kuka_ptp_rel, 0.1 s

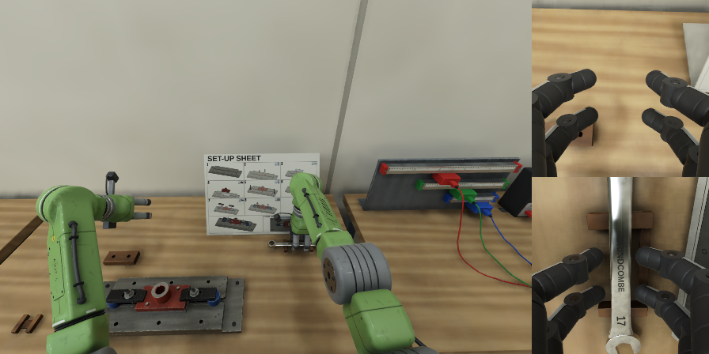R joints -6 44 38 8 35 -109 41, 671 -128 20, -1 1 -100, 100 0 -1, 25, tips 18 -21 146, 18 20 146, -18 20 146, -18 -22 146. L joints 24 -8 86 44 46 -96 98, 651 372 210, 71 0 -71, 0 -100 0, 40, tips 19 28 146, 18 -28 147, -18 -28 147, -18 28 147. Torso joints 718. Base. Camera 123 -1 701, 81 -2 -58, -2 -100 0

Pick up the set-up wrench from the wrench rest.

R: PTP_REL {A1 -0.02, A2 -0.08, A3 -0.01, A4 0.02, A5 -0.05, A6 0.10, A7 -0.03}
R: GRIP(19.2)
R: SET_thumb({thumb_x 0.0, thumb_y 1.3, thumb_z -0.1})
R: SET_index({index_x 0.0, index_y -1.5, index_z 0.5})
R: SET_middle({middle_x 0.0, middle_y -1.2, middle_z 0.0})
R: SET_ring({ring_x 0.0, ring_y 1.4, ring_z -0.1})
L: GRIP(39.6)
